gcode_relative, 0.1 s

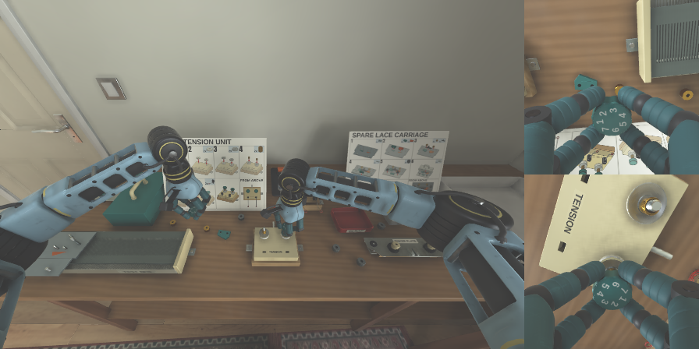R 466 -80 97, 0 -1 -100, 91 42 0, 10, tips 19 -13 131, 19 13 131, -19 15 131, -19 -13 131. L 464 201 183, 0 -1 -100, 12 99 -1, 9, tips 19 13 131, 19 -13 131, -19 -13 131, -19 15 131. Base. Head 0 40. Camera 139 1 597, 76 0 -65, 0 -100 0

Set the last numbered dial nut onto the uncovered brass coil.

T1 G91 G1 X0.0 Y0.0 Z0.0 A0.0 B0.3 C-11.8 S0.0
T1 M100 (thumb) 0.0 1.1 0.3
T1 M100 (index) 0.0 -1.6 0.3
T2 G91 G1 X0.0 Y0.0 Z0.0 A0.0 B0.0 C0.0 S0.0
